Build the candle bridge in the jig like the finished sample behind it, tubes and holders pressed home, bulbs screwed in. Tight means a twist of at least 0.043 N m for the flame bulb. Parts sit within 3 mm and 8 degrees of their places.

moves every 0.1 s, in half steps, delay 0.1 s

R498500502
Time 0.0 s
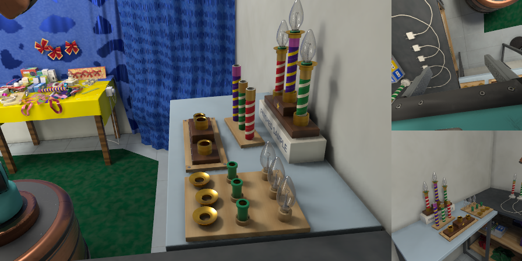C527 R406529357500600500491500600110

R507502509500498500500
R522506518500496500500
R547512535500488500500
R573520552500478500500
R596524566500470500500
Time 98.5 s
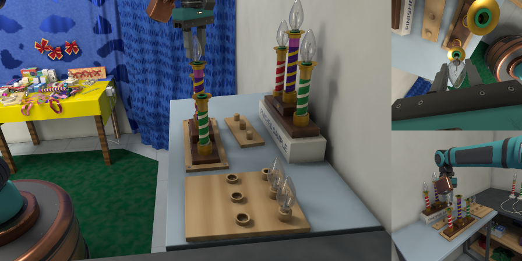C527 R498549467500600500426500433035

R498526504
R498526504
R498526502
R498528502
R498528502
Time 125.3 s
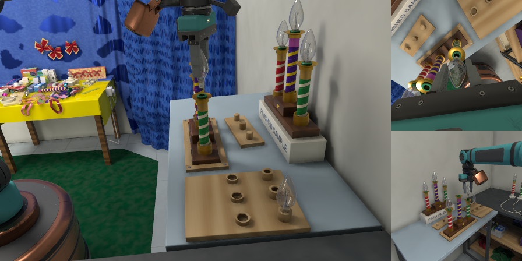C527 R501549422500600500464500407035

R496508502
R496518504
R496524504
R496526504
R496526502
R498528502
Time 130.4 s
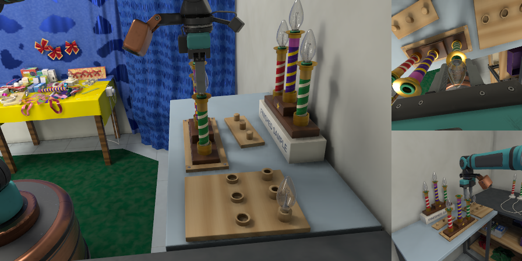C527 R501558423499600500500500400041

R498500502500472500500
R498500502500442500500
R498500502500408500500
R498500502500386500500
R498500502500372500500
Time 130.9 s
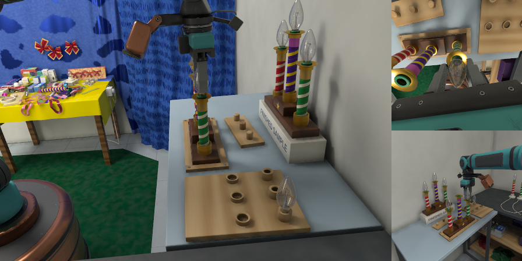C527 R501558423500600500527500404041

R498500502500366500500
R498500502500366498500
R498500502500366498500
R498500502500366498500
R498500502498364498500
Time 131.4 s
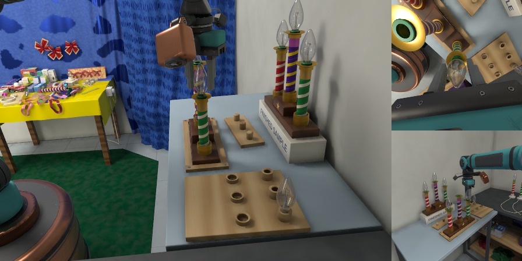C527 R501558423499600501594501466041

R498500502498364498500
R498500502500366498500
R498500502500366500500
R498500502500366500500
R498500502500366500500
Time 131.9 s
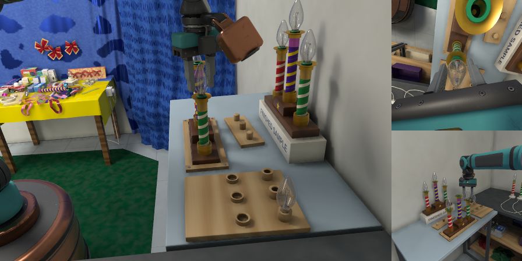C527 R501558423500600500581500559041

R498500502500366498500
R498500502500366498500
R498500502500366498500
R498500502500364500500
R498500502500364500500
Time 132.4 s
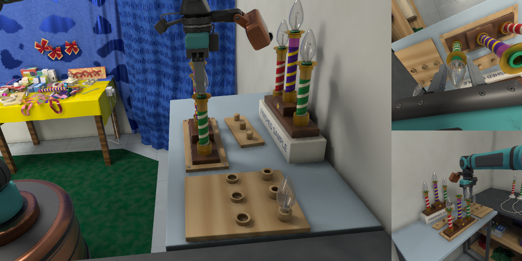C527 R501558423500600500496500600041

R498500502502366500500
R498500502502366500500
R498500502500366500500
R498500502500366500500
R498500502500366500500
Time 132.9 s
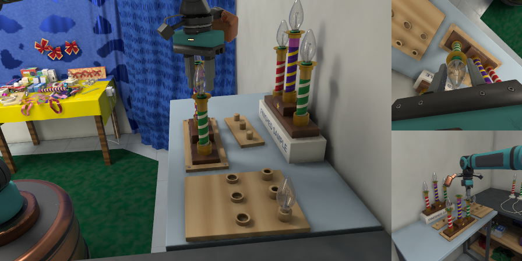C527 R501558423501600500415500552041

R498500502500366502500
R498500502500364502500
R498500504500364500500
R498500502500366500500
R498500502500370500500
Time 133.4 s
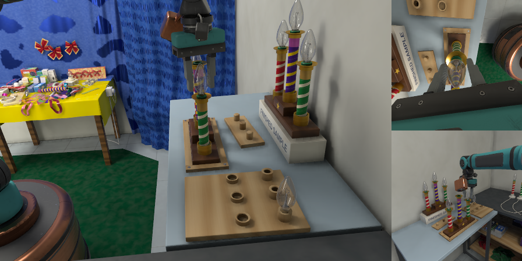C527 R501558423500600500409500458041

R498500502500388500500
R498500502500410500500
R498500502498444500500
hold
hold
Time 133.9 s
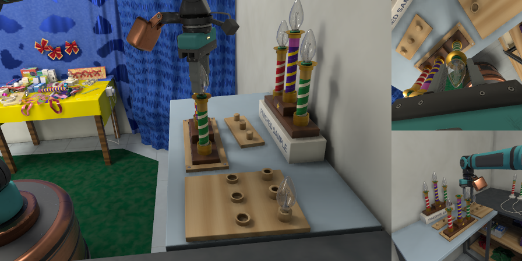C527 R501558422500600501463501407041

R498500502500498500497
R498500502500500500500
R498500502500500500497
hold
R498500502500500500497
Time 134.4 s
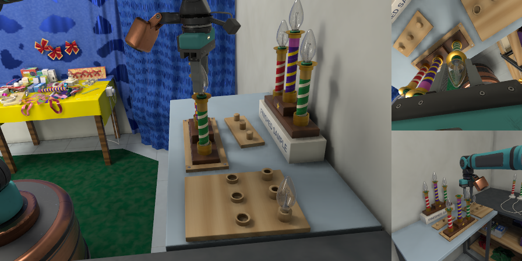C527 R501558423500600500467500406035

hold
R498500502500504500500
R498502502500518500500
R498504502500536500500
R498504502500572500500
R498504502500604500500
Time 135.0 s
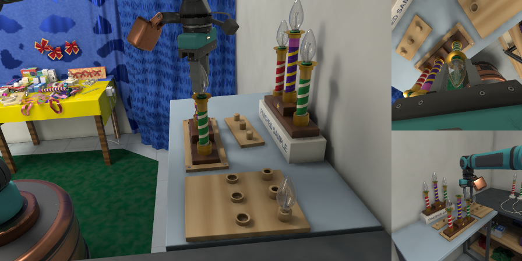C527 R501558423500600500456500410034

R498504502500626500500
R498504502500636500500
R498504502500638500500
R498504502500638500500
R498504502500638500500
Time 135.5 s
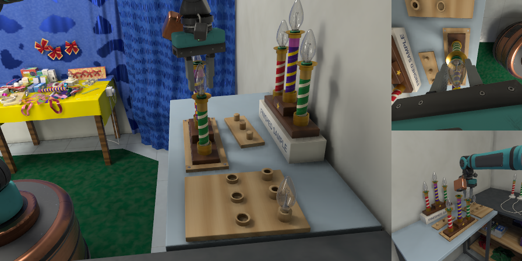C527 R501558423500600500402500480034

R498504502500638500500
R498502502500640500500
R498502502500640500500
R496502502500638500500
R496502502498638500500
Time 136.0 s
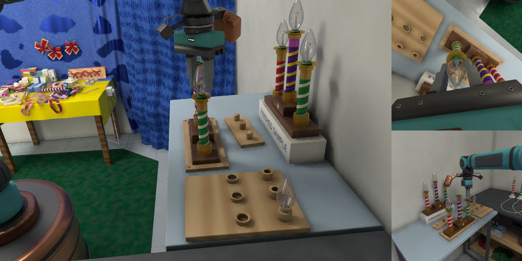C527 R501558423500600500430500572034

R496502502498638500500
R498502502498638500500
R498502502500638500500
R498502502498638500500
R498502502498638500500
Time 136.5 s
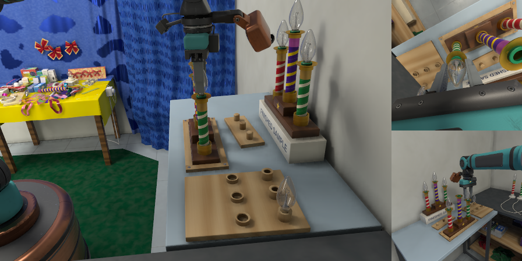C527 R501558422500600501523499597034

R498502502498638500500
R498502502498638500500
R496500502498638500500
R496500504500636500500
R498500504500636502500
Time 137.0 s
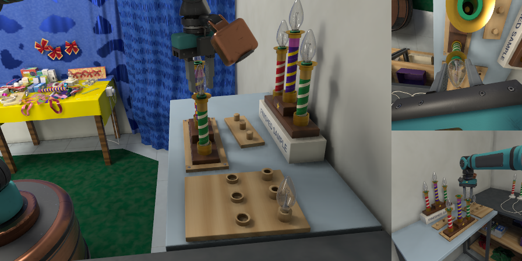C527 R501558422500600500594500533034

R498500504500638502500
R498500504500638502500
R498500502500638502500
R498500502500638502500
R498500502500638502500
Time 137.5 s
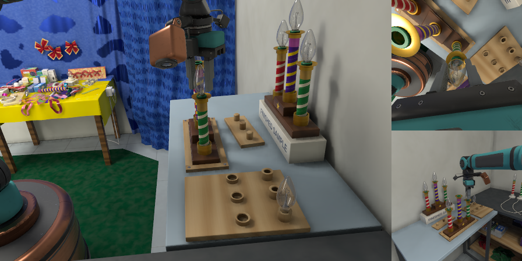C527 R501558423500600500579500438034

R498500502500634502500
R498500502500614500500
R498500502500590500500
R498498502500554500500
hold
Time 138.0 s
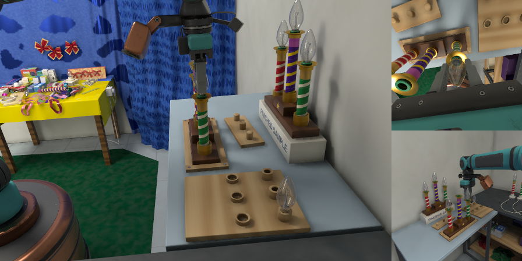C527 R501558423500600500506500400034

R498498502500508500500
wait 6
R498496502
hold
hold
R498498502500500500507
hold
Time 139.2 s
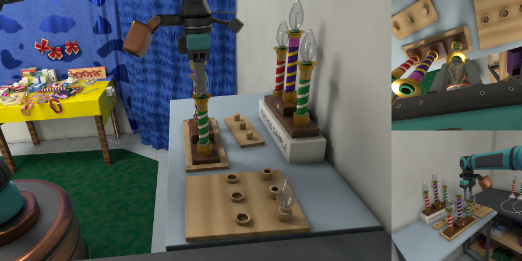C527 R501558423500600500500500400034

R498498502
hold
R498500502500486500500
R498500502500458500500
R498500502500426500500
R498502502500398500500
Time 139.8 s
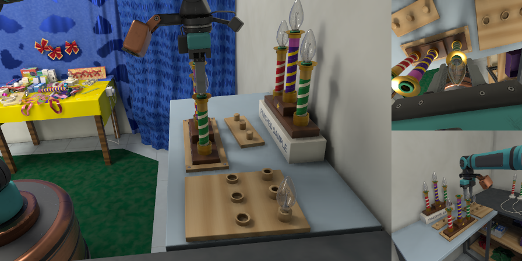C527 R501558423500600500508500400041

R498502502500384500500
R498500502500376500500
R498500502500374500500
R498500502500374498500
R498500502500374498500
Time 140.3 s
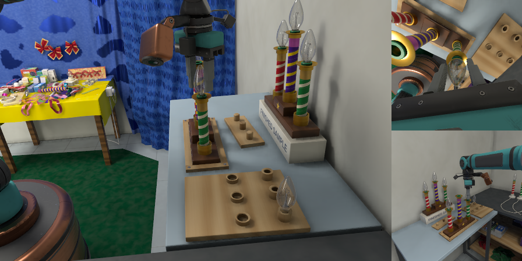C527 R501558422499600500577501437041

R498500502500374498500
R498500502500374498500
R498500502500374500500
R498500502500374500500
R498500504500374498500
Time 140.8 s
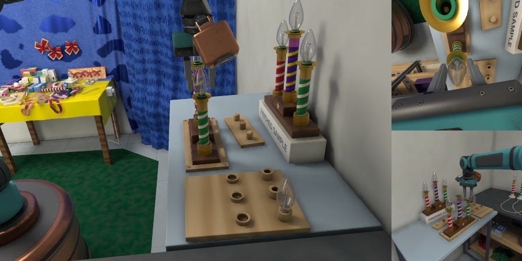C527 R501558422499600500597500523041

R498500504500374498500
R498500502500374498500
R498500502500384498500
R498500502500402500500
R498500502500430500500
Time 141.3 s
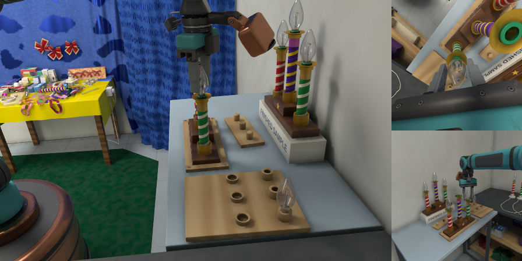C527 R501558423500600500541500591041

R498500502500460500500
hold
hold
R498500502500500500497
hold
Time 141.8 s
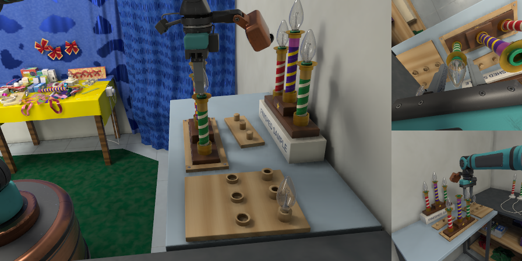C527 R501558423500600500511500599041

hold
R498500502500500500497
hold
R498500502500500498497
hold
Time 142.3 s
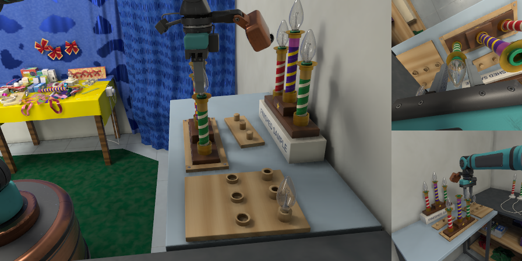C527 R501558423500600500511500599036

hold
R498500502500510500500
R498502502500524500500
R498502502500554500500
R498502502500588500500
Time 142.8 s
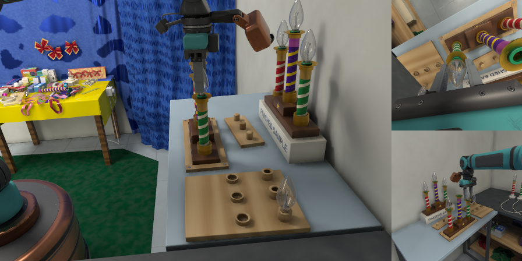C527 R501558423500600500516500599035

R498502502500608500500
R498502502500606500500
R498502502500594500500
R498502502500580500500
R498500502498570502500
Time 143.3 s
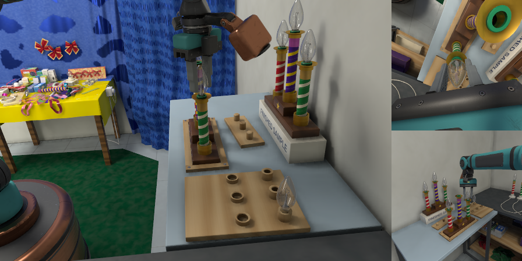C527 R501558423500600500574499567035

R498500502498560502500
R498500502498546502500
R498500502500526500500
hold
hold
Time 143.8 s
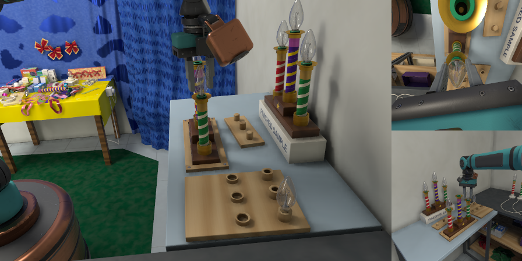C527 R501558423500600500594500533035

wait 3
R498502502
hold
hold
R498502502500500500515
hold
hold
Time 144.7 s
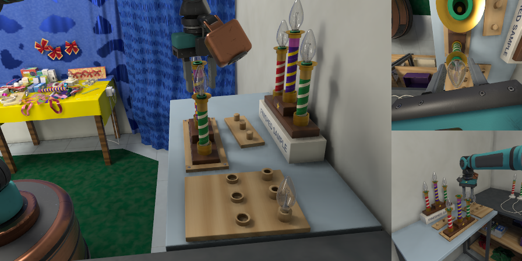C527 R501558423500600500595500532050

hold
R498490502498498500500
R498474502498490500500
R500446498500472500500
R507416491500446500500
R520404478500424500500
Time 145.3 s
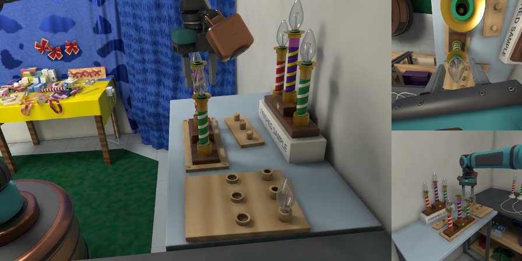C527 R501555423500600500593500537050

R534412463500414500500
R552442443500406500500
R568476425500396500500
R577508411500386500500
R580530402500378500500
